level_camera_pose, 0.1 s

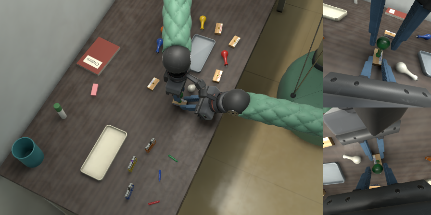R -28 1169 663, 0 100 0, -36 0 -93, 34. L -6 1223 652, -78 54 31, 37 0 93, 24. Camera 2022, -7 88 46, 100 8 0
R493792416500600500464500407034 L498806413422554531537500593024

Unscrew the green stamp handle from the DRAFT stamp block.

R493792416500600500424500435034 L498806413422554531537500593001
